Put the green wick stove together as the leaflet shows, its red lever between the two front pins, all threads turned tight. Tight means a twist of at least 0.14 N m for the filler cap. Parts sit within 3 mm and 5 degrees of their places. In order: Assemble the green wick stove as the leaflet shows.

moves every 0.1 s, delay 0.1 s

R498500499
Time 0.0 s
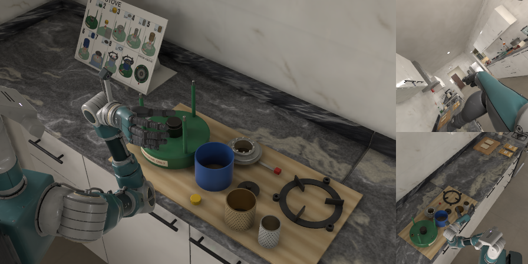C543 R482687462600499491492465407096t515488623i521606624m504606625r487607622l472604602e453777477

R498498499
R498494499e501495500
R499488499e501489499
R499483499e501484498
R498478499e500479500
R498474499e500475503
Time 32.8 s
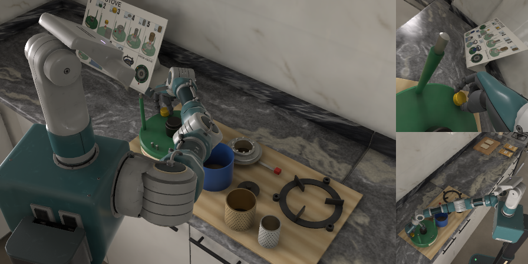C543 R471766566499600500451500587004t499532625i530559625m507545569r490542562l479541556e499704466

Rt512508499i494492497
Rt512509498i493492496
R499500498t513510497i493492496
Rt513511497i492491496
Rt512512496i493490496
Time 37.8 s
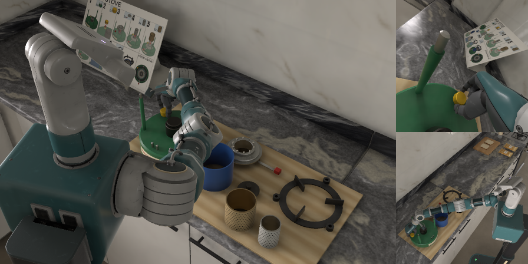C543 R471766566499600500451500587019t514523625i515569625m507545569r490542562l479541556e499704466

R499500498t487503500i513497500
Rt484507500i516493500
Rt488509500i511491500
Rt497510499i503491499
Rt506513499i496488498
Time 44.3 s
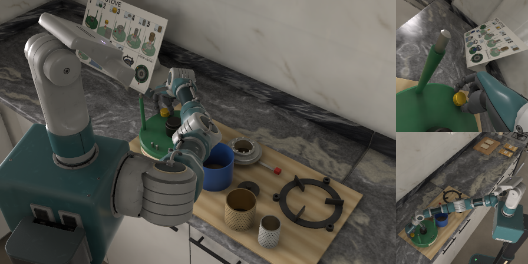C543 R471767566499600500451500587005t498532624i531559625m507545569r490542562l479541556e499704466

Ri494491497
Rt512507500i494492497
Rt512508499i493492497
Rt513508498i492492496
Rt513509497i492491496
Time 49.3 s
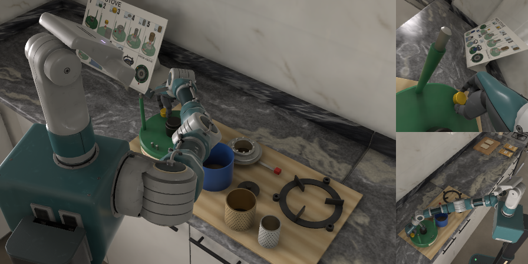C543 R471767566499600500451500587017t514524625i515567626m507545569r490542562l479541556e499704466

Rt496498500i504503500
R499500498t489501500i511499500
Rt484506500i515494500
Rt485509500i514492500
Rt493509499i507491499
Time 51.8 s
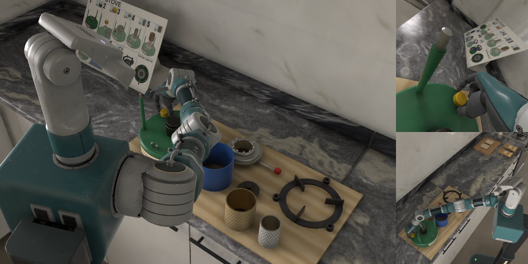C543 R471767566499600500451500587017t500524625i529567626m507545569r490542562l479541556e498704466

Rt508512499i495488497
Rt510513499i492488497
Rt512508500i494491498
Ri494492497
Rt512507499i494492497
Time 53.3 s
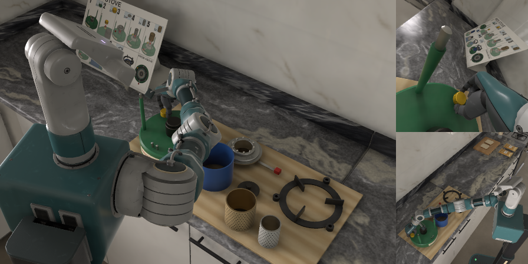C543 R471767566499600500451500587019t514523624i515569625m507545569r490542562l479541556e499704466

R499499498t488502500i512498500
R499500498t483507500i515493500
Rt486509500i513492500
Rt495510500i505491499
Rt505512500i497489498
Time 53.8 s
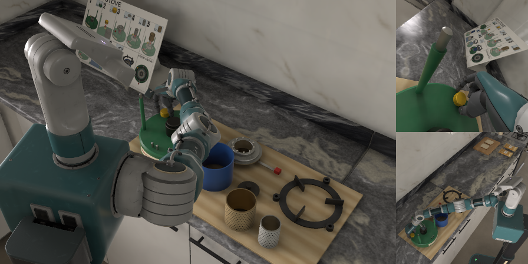C543 R471768566499600500451500587014t498526625i531565626m507545569r490542562l479541556e498704466

Rt510513499i492487497
Rt512509500
Ri494492498
Rt512508499i494492497
Rt512508498i493492496
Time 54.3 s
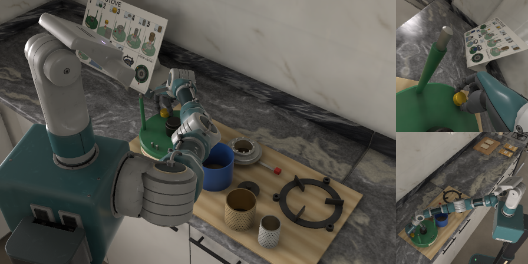C543 R471767566499600500451500587007t500530625i529560626m507545569r490542562l479541556e498704466

Rt513509498i493492496
Rt513510497i493492496
Rt514511497i493491496
R500498498500501499500t514512497i494491497
Rt514513497i495490497
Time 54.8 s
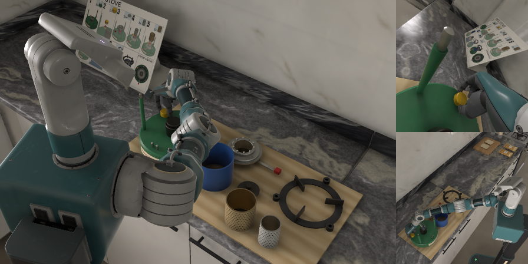C543 R470768566499600500451500587014t506526624i520564625m507545569r490542562l479541556e498705466

Rt508513497
Rt507506498i499495498
Rt506498500i499503500
Rt506496500i499506500
hold
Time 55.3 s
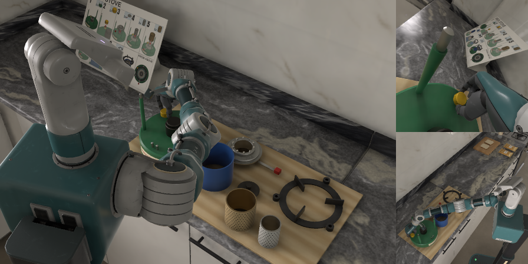C543 R471768566500600500451500587017t512524624i516568625m507545569r490542562l479541556e499705466

hold
R498500498
hold
hold
Rm500499504r500499503l500499501
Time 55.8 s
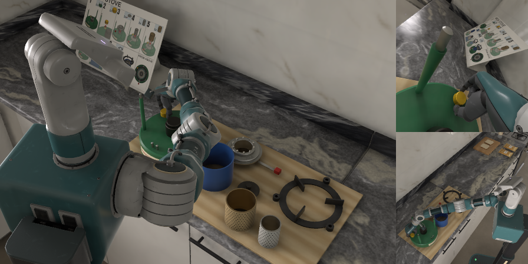C543 R471768566500600500452500587022t515521624i515571625m507545569r490542562l479541556e499704466

Rr500498504l500500502
Rt500502500i500498500m500499504l500499503
Rt500507500i500495500
Rt500510500e500494503
Rt500501500i500495500
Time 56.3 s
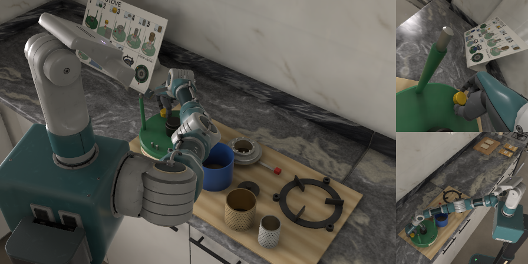C543 R471768566500600500451500587016t514525624i515568626m507543574r490540566l479539559e499704466

Rt501502499
Rt501512497i502486496m500500498r500500499l500500499
Rt503524493i504477492m500500497r500500497l500500497
Rt503529490i504473489m500500497
Rm500500497r500500497l501501497
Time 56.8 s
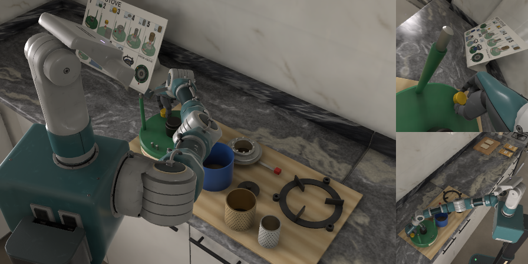C543 R471768566500600500452500587014t515525624i516566625m507543572r490540564l479539557e499703467

R498498498500502500500t504529490m500500497r500500497l501501498
R498498498500505500500i505474490m500500497l501501498
R498498498500507500500m500500497r500500497l500500498
R499499498500508500500
R498499498500508500500m500500497r500500497l500500498
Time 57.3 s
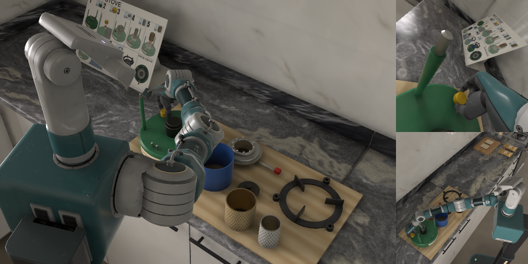C543 R471768566500600500458500591013t513526624i517566625m507543567r491540560l479540554e500704466

R498498498500508500500
R498499498500507500500m500500497r499501498l500501498e502498499
R499499498500507500500
R499498498500507500500t507527491i501475490m500501498
R499499498500508500500t507518495i500483494r500501499l500501499
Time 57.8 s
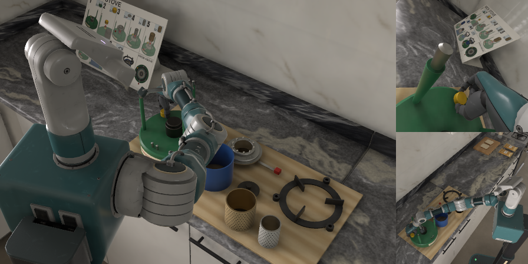C543 R471768566499600500470500595013t512526624i518566625m507544564r490541557l478541551e503705465

R500499499500508499500t507514497i500487497m500501499
R501498499500508499500t508517496i502485496r500502499
R500498498500506499500t508521494i502482494
R500499498501504500500t508524493i502479493
R500499498500499500500t509525492i503477492
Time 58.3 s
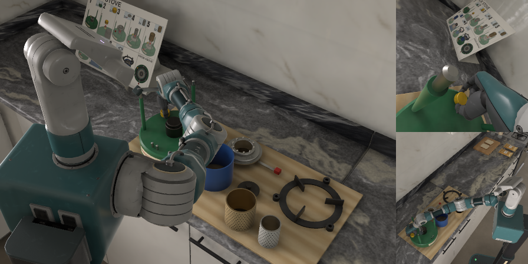C543 R470768566500600500481500598014t512526624i516566625m507545562r490543556l478542551e503705465

Ri503478492
R500499499t509524492
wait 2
Rt506516496i502485496
Rt501504499i500496499
Rt500499500i500501500
Rt500499500i500501500
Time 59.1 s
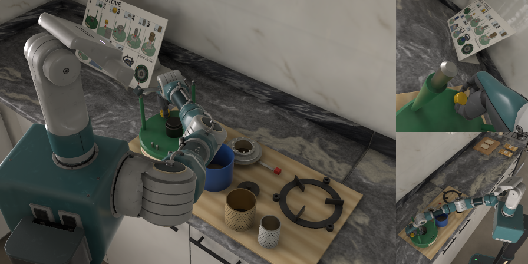C543 R470768566500600500479500598015t513526624i516566626m507545562r490543556l478542551e503705465

Rt501498500i500502500
Rt501498500i500502500
Rt501494500i500506500m500499503r500499502l500499501
Rt501496500i499506500m500499507r500497503l501497503
R498499498i499504500m500498507r500498506l500499504
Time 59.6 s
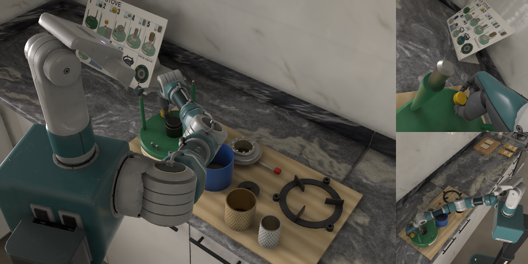C543 R471768566500600499479501598022t514521624i516572626m507544564r490542557l478542551e503705465

Ri499501500m499499507r500499504l500499503
R498496498m499500505r500500503l500499506
R499486498t501500500r500500502
R499474498t501499500r500500502
R499462498500498500500m500501501r500500502
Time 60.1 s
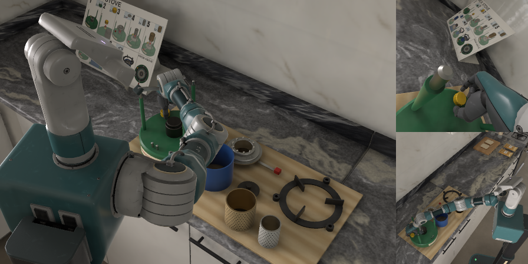C543 R470766566500600499479500598024t514519624i515575626m506543573r490540562l478539558e504705465

R498453498500496500500i500501500r500500502l501500501
R499448499500495500500t500499500r500500502
R500447498500494500500t500499500i500501500m500500501r500500502
R505448495500494500500e514476505
R512451491500494500500t500498500i500501500
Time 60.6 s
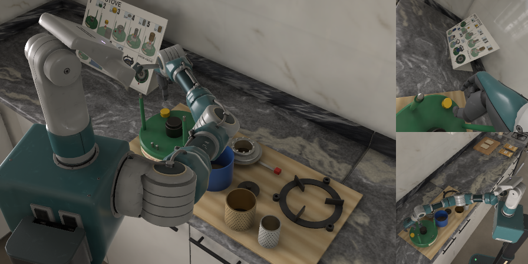C543 R471743566500600500473500596026t515518624i515576626m506544574r490540565l479539560e511697466

R525460485500493500500
R535471480499492500500t500499500
R543483476499492500500
R545491475499492500500
R545498475500493500500
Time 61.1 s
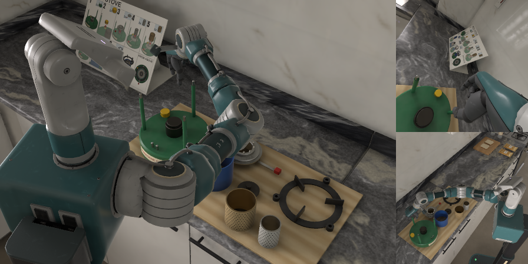C543 R487724557500600500460500592028t515517624i515577626m506543574r490540566l479539560e530692459

R544501475500494500500
R545505475499494500500
R545508475499494500500e526503475
R544512476500494500500e524504475
R543517476500494500500e520507476
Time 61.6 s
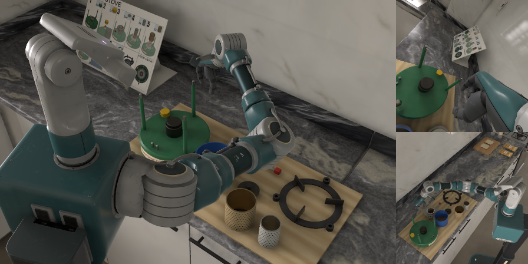C543 R511726545500600500450500587028t515517624i515577626m506543574r490540566l479539560e545695446

R540523477499493500500e515509478
R536529479499493500500e511509480
R532535482500493500500
R527540485500493500500
R521545488500493500500
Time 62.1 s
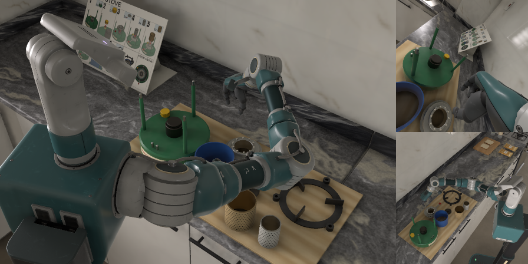C543 R530738536500600500441500581028t515517624i515577626m506543574r490540566l479539560e550699437

R514546491500493500500
R508544493500494500500
R504537496500495500500
R501526498
R499516499500498499500
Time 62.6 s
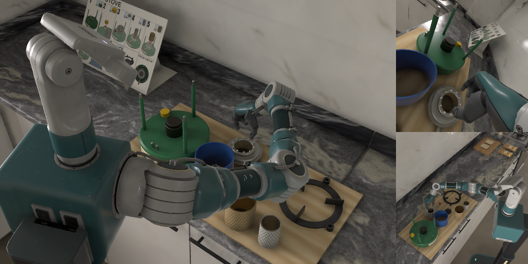C543 R537761532499600500432500573028t515517624i515577626m506543574r490540566l479539560e547706435

R498508499
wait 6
R498499499
hold
hold
hold
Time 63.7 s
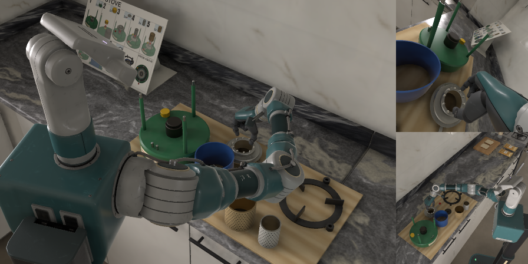C543 R538766532500600499431500572028t515517624i515577626m506543574r490540566l479539560e546708436

Rt500496501i501506501m500500506
Rt500486502i501516501m499508528
Rt500477500i504523500m498535546
Rt500476498i507521498m498559542
Ri506513497m501554522
Ri505506498m502529504
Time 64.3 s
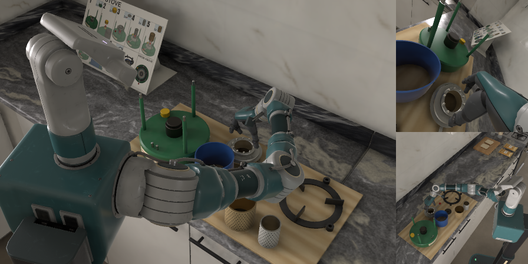C543 R538766532500600499431500572087t515492624i521602625m504586625r490540566l479539560e546708436

Rm502512500
hold
hold
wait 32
R499506501500499500500t500501500i500502499m500498499
R499513502501498501500t500503501i500501500m500497500
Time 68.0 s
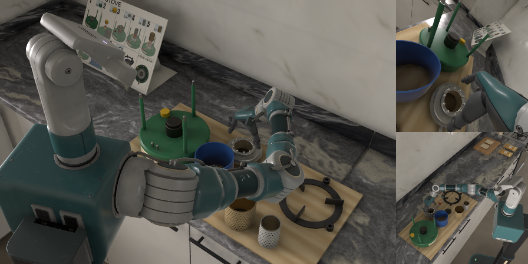C543 R538766532500600499431500572096t515488623i524602625m506607626r490540566l479539560e546708436

R498519502i500501500m500496500
R498520500500499500500t500503501i500501499
R499516499t500505501m500499500
R499511499t500510502i500498500m500497500r500500498l500501498
R499505499t500502500i500504499m500499500r500501500l500500499
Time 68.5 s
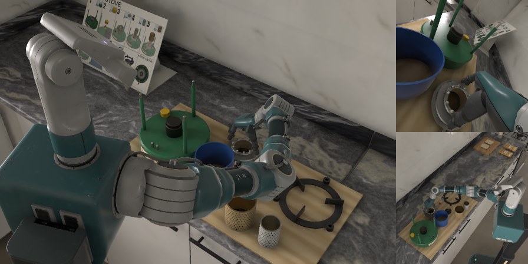C543 R538775533499600500429500571092t515494625i523598627m506603625r490540566l479539560e541711440

Rt500497500i501504499r500500501l500500501
R498499499r500500501l500500501
Rt500501500m500497500
Rt500509500i500494500m500492500
Rt500512500i500491500m500488500
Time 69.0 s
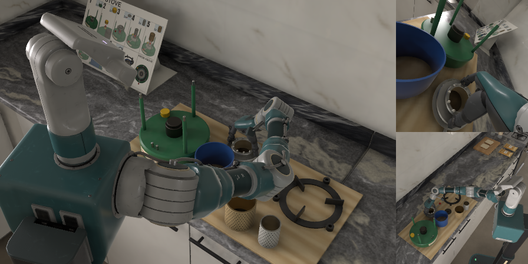C543 R538776533499600500429500571093t515493624i524601626m506601625r490540566l479539560e540711440

Rt500510500i500491499m500488500
Rt500497500i500492499m500489500
Rt500502500i500502500m501500500
Rt500515501i499499501m500497500r500500499l500500499
Rt501530499i499494501m500494499r500500497l501500497
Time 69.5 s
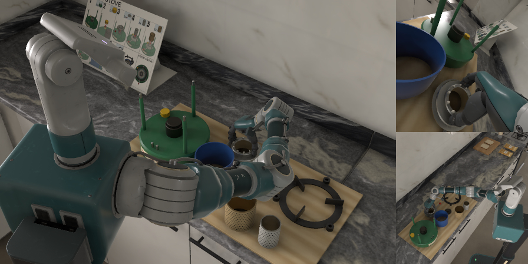C543 R537776533499600500429500571076t515498624i524590625m506589626r490540566l479539560e540711440

Rt501533497i499487501m500486498
Rt501530497i499486501m500484498r500500497
Rt501528497m500483498r500500497l501500498
Rl500500498
Ri499486500r500500497l500500498
R499497499r500500497l500500498
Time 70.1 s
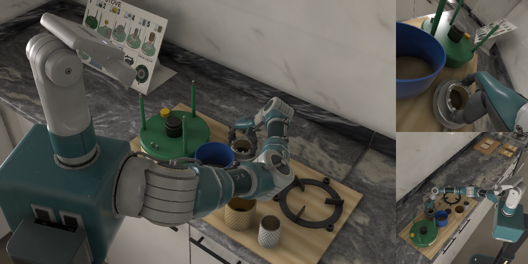C543 R538776533499600500429500571072t515505625i524593626m506592625r490540561l479539556e540711440

R499488499500503500500
R499477498500507499500t501529497m500484498r500501497l500501498
R498464498500511499500e519490485
R498455498500513500500e521485485
R496448499501515500500i499488501r499501499l500501499
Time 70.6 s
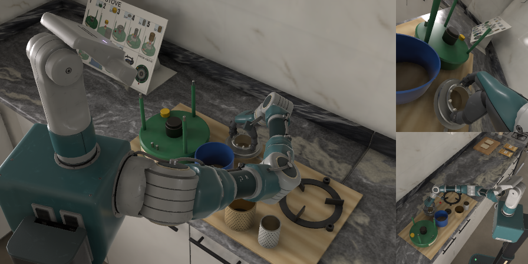C543 R538768532500600500436500576072t515505625i524591626m506592625r491541557l479540553e545709436

R493447500500517500500
R488448501500518500500
R485449502500518500500r500502499l500501499
R480452502500518500500
R477454504500519500500
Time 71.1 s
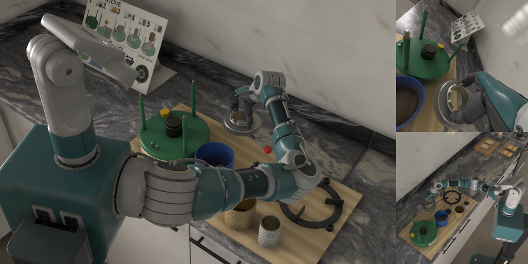C543 R534742533500600500460500592072t515505625i524591626m506592625r490542556l478541552e554701430

R470458505500519500500
R464461506500518500500
R459466507500517500500
R456470508500517500500e484490527
R453476509500517500500e480490530
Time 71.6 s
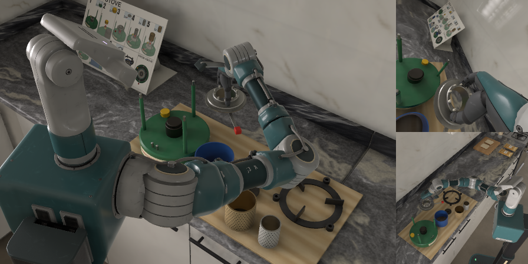C543 R516720537500600500494500600072t515505625i524591626m506592625r490543556l478542551e549694441

R451481509500517500500
R451489508501517500500
R454496508501518500500
R459507507500519500500
R465515506500519500500
